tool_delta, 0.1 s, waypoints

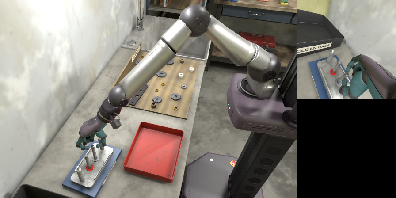R -201 736 516, -1 98 -18, -97 -5 -24, 13, tips 18 27 107, 19 64 108, 6 45 64, -10 42 57, -22 41 51. Base. Camera 1697, 1 68 73, 100 -1 0

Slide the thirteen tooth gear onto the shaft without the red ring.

R505501470500500502501t499500499i498503499m500500508r500497506l501498506 B500500500
